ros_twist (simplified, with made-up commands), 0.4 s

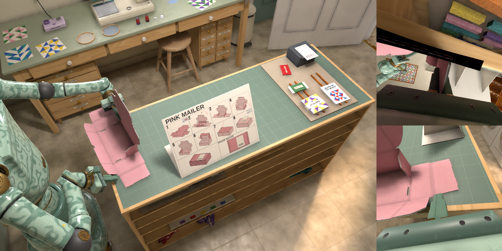R 392 -164 30, 73 4 -68, 8 -100 3, 0. L 529 138 43, 5 -97 -24, 100 6 -6, 3. Base. Camera 466 -852 1220, 24 54 -81, 89 -45 -4

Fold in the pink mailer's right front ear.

right_twist: {linear: {x: -0.036, y: 0.095, z: -0.010}, angular: {x: 0.06, y: 0.00, z: 0.04}}
right_gripper: {position: 0.000}
left_twist: {linear: {x: 0.000, y: 0.000, z: 0.000}, angular: {x: 0.00, y: 0.00, z: 0.00}}
left_gripper: {position: 0.000}
cmd_vel: {linear: {x: 0.000, y: 0.000}, angular: {z: 0.000}}
